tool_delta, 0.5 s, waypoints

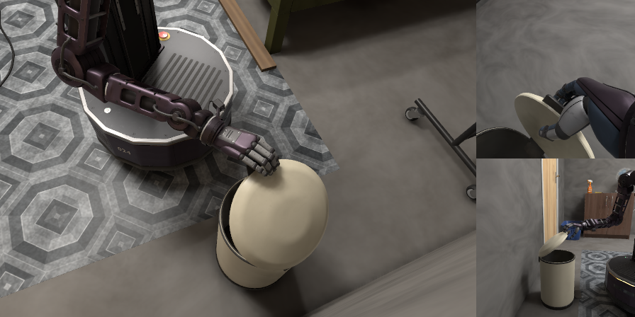R 107 637 343, 64 68 -36, 57 -74 -36, 48, tips 13 9 105, 18 70 105, 3 69 105, -11 70 102, -23 71 92. Camera 1137, 7 87 48, 100 -8 0

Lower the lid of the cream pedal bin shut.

R521401533486502486499t500500500i500499500r500499500l500500500
